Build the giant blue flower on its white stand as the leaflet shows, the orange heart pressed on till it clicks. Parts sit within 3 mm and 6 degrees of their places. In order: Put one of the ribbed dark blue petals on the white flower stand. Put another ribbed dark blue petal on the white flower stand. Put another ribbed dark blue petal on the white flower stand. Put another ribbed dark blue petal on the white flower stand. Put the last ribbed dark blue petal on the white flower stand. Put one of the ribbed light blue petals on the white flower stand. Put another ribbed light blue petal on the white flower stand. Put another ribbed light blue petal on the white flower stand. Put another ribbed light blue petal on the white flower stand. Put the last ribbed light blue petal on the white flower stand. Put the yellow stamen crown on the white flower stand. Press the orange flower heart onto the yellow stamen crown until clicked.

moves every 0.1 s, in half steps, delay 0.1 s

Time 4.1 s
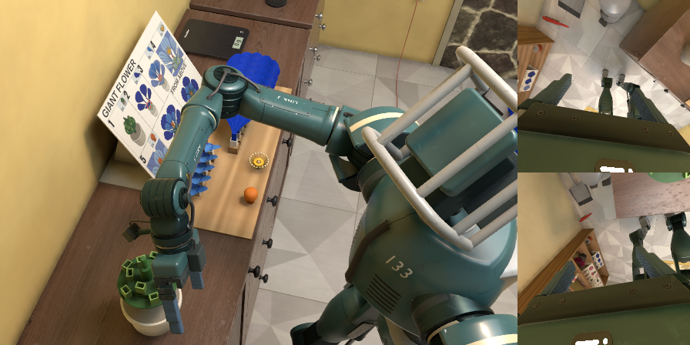C550 R482733363518587453526542587110e492694460 L503737306499600500479500598110e559693257

R524448449463544455500e506508522
R519438452461546449500e507506523
R511432455461546444500e507510523
R501422462460550437500e510510529
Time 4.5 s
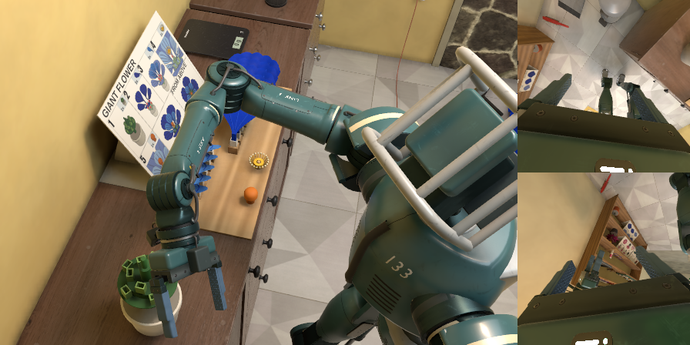C550 R486721352523562425567546558110e493695465 L503737306499600500479500598110e559693257

R490418471459550429500e511510530
R478416482459550424500e511508528
R465416491460548421500e511510528
R452418503457548415500
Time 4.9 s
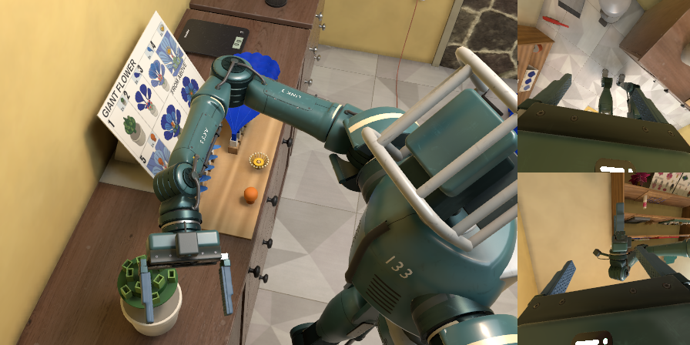C550 R483704347514526404598511517110e495696471 L503737306499600500479500598110e559693257

R438424517456550411500
R427436532455548406500
R419450545452546406500
R410466558451548405500
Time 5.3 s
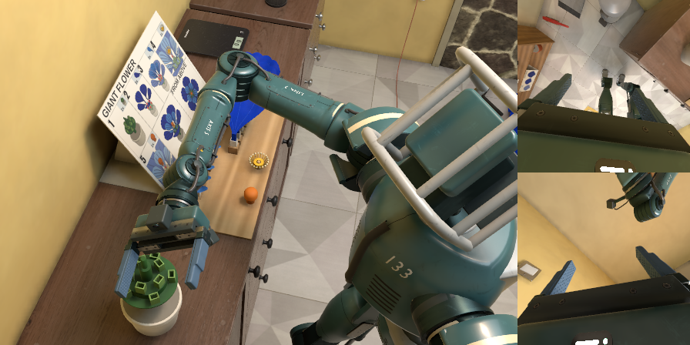C550 R469689352483493402584447489110e498698477 L503737306499600500479500598110e559693257

R409486572450548408500e517508528
R411504584449550409500e518502529
R416524595447550413500e518506527
R421544610444554413500e521506530
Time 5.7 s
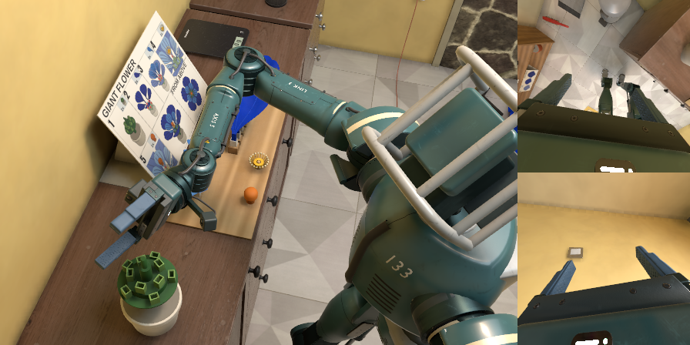C550 R450687368441486421526403498110e501700483 L503737306499600500479500598110e559693257

R430562623444558416500e521508527
R440574638443564420500e524508530
R450590661442572423500e530504534
R464604689441582424500e541500544
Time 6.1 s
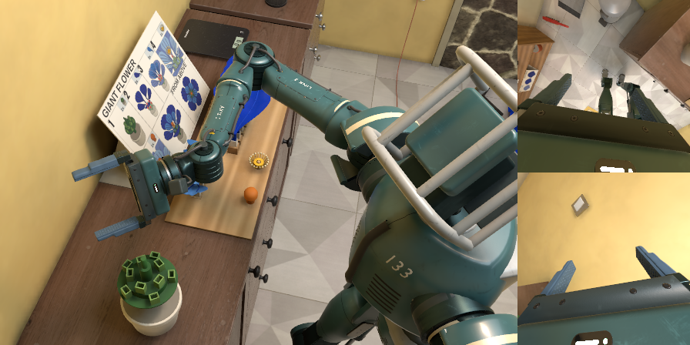C550 R436701396409507458475412541110e506702490 L503737306499600500479500598110e559693257

R481610720435594427500e552500550
R504606737435602435500e562500552
R528596740435604445500e573502556
R548584727436604455500e578504552
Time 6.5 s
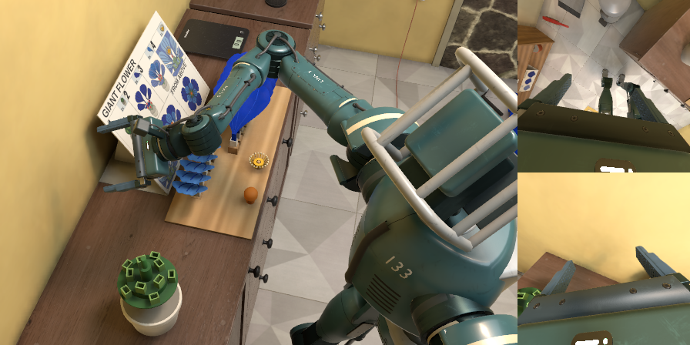C550 R435724444413548511488458590110e518702501 L503737306499600500479500598110e559693257

R565572704441600464500e581500543
R578562679445594471500
R587554653446588475500
R595548632449586478500
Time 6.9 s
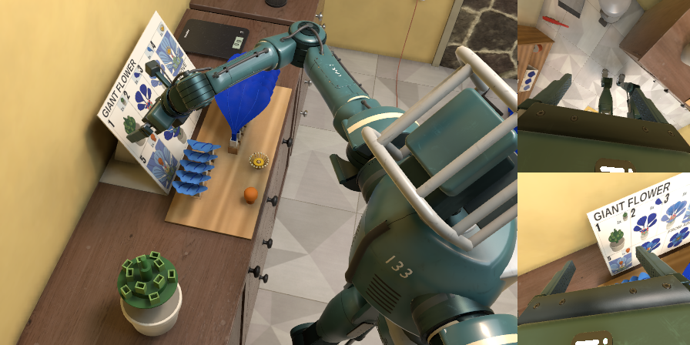C550 R450739485448578535550495586110e535703511 L503737306499600500479500598110e559693257

R597542607454580482500
R595538587457574485500
R591532567461568486500e563514511 Le500498500
R585526553464562486500
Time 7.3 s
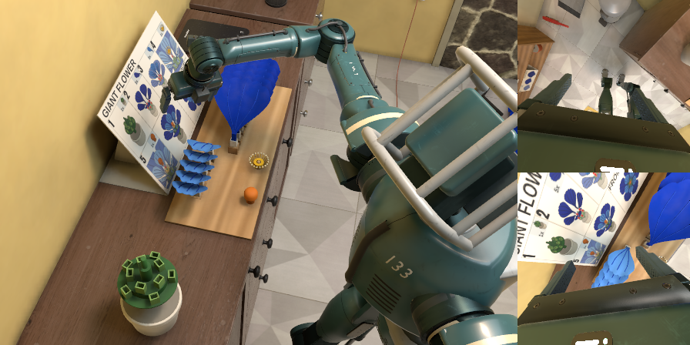C550 R471748507478594527590509543110e552704516 L503737306499600500479500598110e559693257

R577522542467556487500
R567520531471548488500
R560516522475542490500
R549510516481536493500
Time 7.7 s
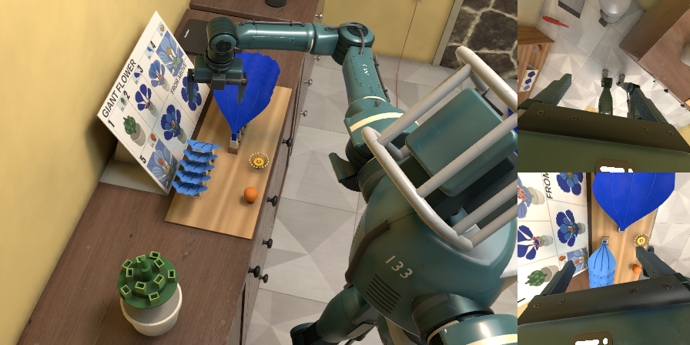C550 R487753515494599509600506502110e563707517 L503737306499600500479500598110e559693257

R540508512483530493500
R532506509485522495500e523510499
R521504506489516496500e513508499
R511502504e507506499
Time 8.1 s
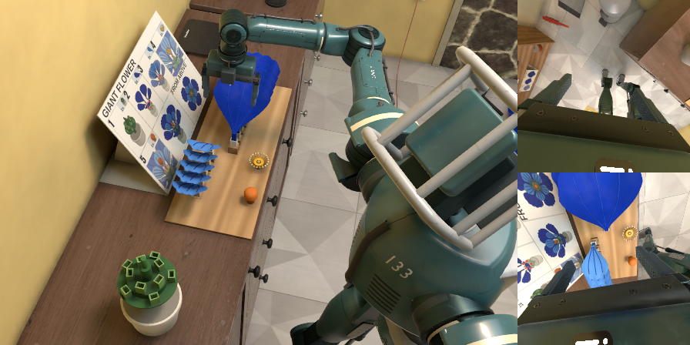C550 R495754517499600497598501481110e570708517 L503737306499600500479500598110e559693257

R506500500499504499500
hold
hold
hold
R499518499500498500460
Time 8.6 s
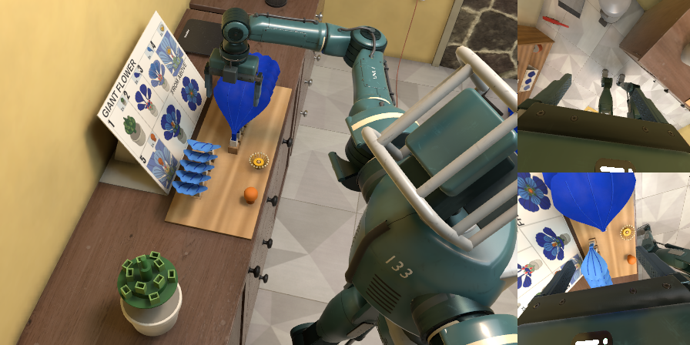C550 R496754518499600496598500478110e571709517 L503737306499600500479500598110e559693257

R499538499500498500460
R499558501501500501460
R499570501501500501460
R500576500500500500460
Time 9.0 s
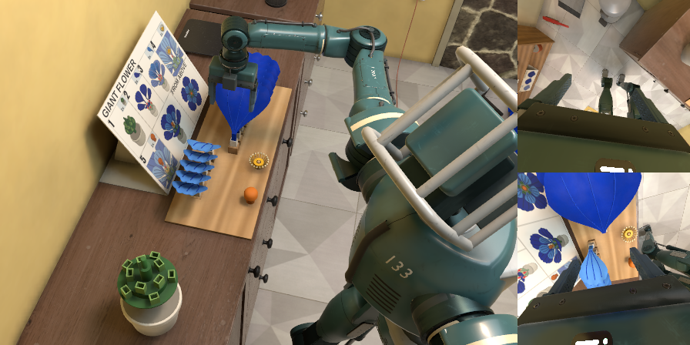C550 R496762517499600496598500479086e571709517 L503737306499600500479500598110e559693257

R500570500500500500460
R500558500500500500460e494506500
R499542501501500501468
R499522501
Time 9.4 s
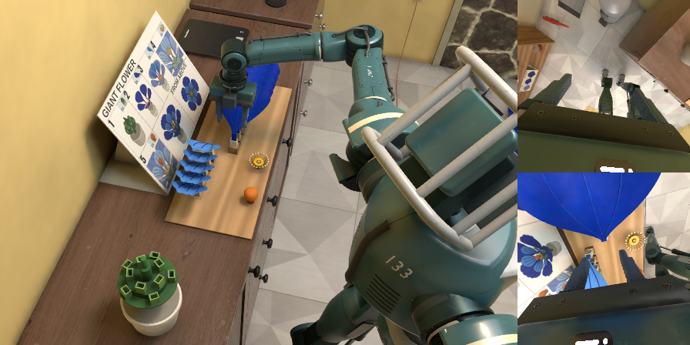C550 R496777517500600496598500479050e570709517 L503737306499600500479500598110e559693257

R500508500500500500500
R500500500
hold
hold
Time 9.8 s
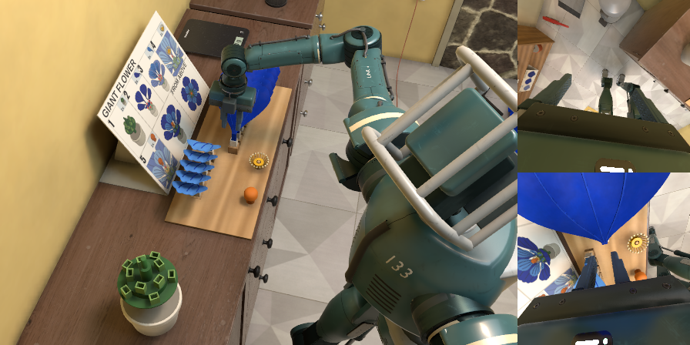C550 R496780518499600496598500479027e570709517 L503737306499600500479500598110e559693257

hold
R506510500497500500500
R510520505
R508528503
R503532500
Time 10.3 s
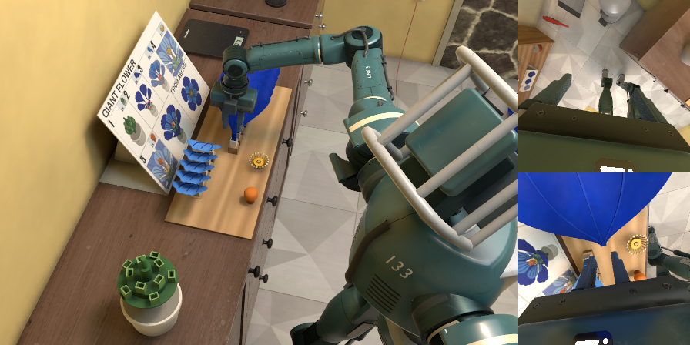C550 R497782518499600495598500479027e570709517 L503737306499600500479500598110e559693257

R500532500
R499528501
R500522500
R500514500
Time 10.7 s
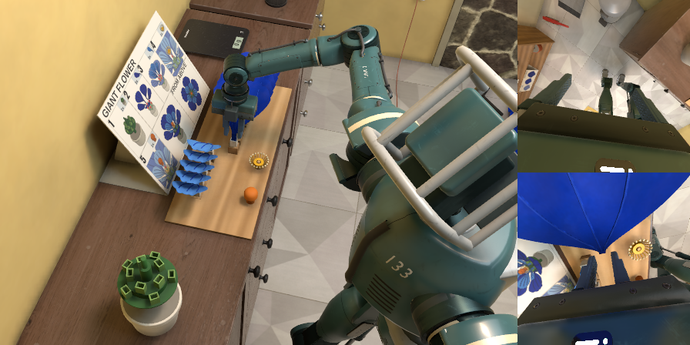C550 R497788518499600495598500479027e568708517 L503737306499600500479500598110e559693257

hold
R500502500
R500500500499500501496
hold
